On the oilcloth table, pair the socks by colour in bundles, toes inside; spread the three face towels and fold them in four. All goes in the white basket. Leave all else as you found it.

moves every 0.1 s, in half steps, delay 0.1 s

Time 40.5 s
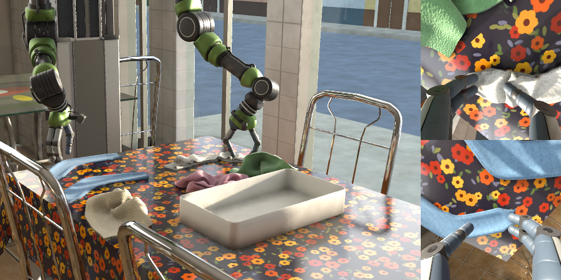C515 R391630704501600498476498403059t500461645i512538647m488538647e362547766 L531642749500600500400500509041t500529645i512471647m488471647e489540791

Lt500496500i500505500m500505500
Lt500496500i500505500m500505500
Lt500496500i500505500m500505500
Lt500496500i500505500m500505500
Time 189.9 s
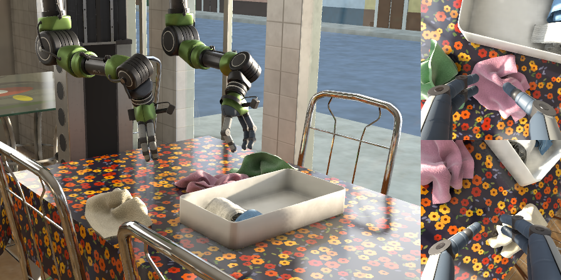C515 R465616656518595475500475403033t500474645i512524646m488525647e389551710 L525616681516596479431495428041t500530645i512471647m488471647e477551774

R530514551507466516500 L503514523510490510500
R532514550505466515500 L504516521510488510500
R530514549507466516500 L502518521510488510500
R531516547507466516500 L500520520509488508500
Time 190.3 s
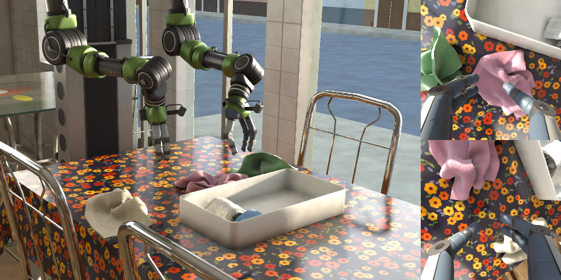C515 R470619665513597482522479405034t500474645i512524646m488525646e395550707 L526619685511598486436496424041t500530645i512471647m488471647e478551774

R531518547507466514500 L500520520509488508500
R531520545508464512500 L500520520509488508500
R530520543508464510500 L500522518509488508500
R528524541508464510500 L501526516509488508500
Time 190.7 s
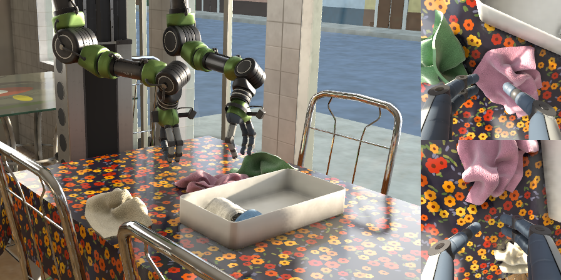C515 R476622673508599488543486411034t500474645i512524646m488525646e403548704 L526623689507599492442497419041t500530645i512471647m488471647e478551773

R529530539510466510500 L499528516509490508500
R526534534510468510500 L497530514509490508500
R522534529512472509500 L498530512509490506500
R515530524511478506500 L498526508507492504500
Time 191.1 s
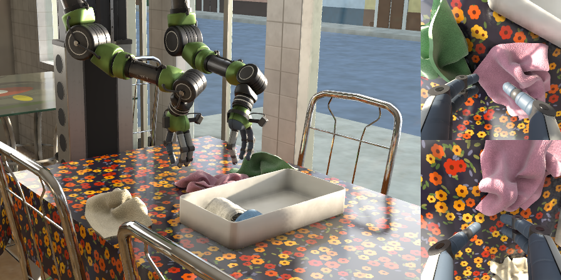C515 R481628680503600495561494421034t500474645i512524646m488525646e413545702 L526628692502600497447499415041t500530645i512471647m488471647e479551772

R513524517509484506500 L499520506505494503500
hold
R501504504 L498504502
hold
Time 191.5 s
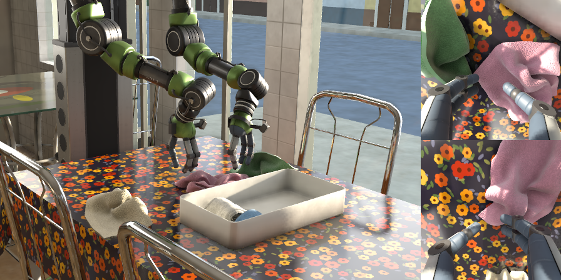C515 R483632683500600500568500427034t500474645i512524646m488525646e422541700 L526632692500600500450500413041t500530645i512471647m488471647e481550770

hold
hold
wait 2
L498498500
R496498499 L496498499
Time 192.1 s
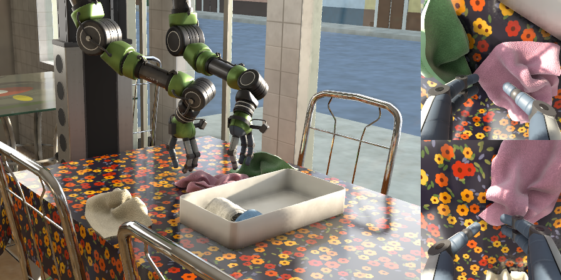C515 R483632683500600500568500427034t500474645i512524646m488525646e422541700 L526632692500600500450500413041t500530645i512471647m488471647e481550770

hold
hold
hold
R498506500 L498506500
R498512500500502500500 L498512502
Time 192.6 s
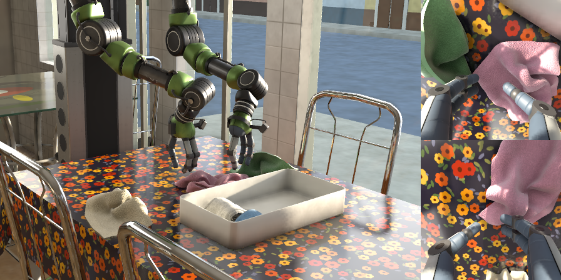C515 R483632682500600500568500427034t500474645i512524646m488525646e422541700 L526632692500600500450500413041t500530645i512471647m488471647e481550770

R496520499500504500500 L498520502
R496526499500508500500 L498526502
R494530501500508500500 L496530499
R494532501500508500500 L496532499
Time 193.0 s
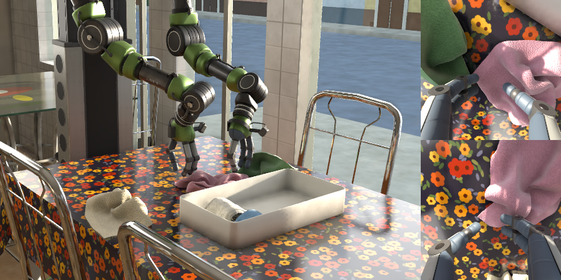C515 R483635682500600500567500426034t500474645i512524646m488525646e423540699 L526635692500600500450500413041t500530645i512471647m488471647e482550769

R494532499500508500500 L496532499
R494532499500508500500 L496532501500498500500
R496526499500508498500 L498526502
R498516502 L498518502
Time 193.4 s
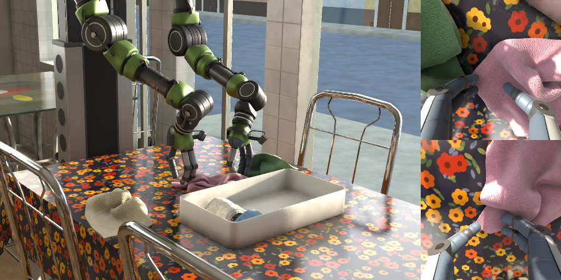C515 R482642682499600500562501422034t500474645i512524646m488525646e428537696 L526642692500600500451500413041t500530645i512471647m488471647e483550767

R496508501
hold
R495504503500500502500i500502501 L498504502
hold
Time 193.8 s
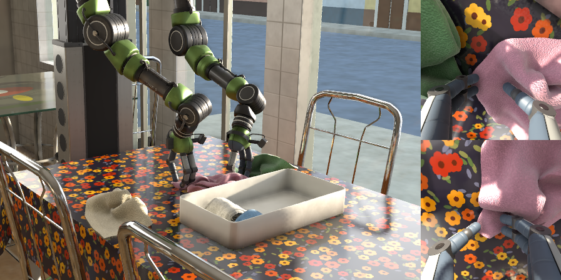C515 R482643682501600500561499421033t500474645i512524646m488525646e428537696 L526643692500600500451500413041t500530645i512471647m488471646e484550767

hold
Rm500501501 Li500499500
Ri500503502 Lm500499501
L498502502
R495502503
hold
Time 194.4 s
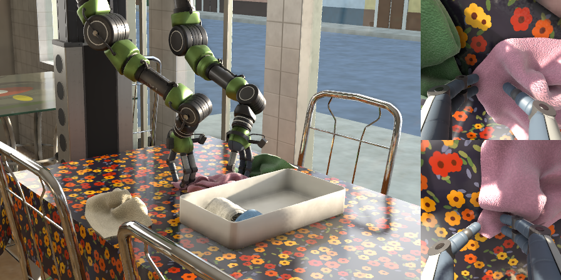C515 R482643682500600499561499421033t500474645i512524646m488525647e428537696 L526643692500600501451501413041t500530645i512471647m488471646e484550766

R496500501 Li500499500
hold
R496502501i500504501
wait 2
Rt500503500i500498501m500496500 Lt500496500i500503500m500503501
Rt500504501i500496501m500495500 Lt500495500i500504500m500504500
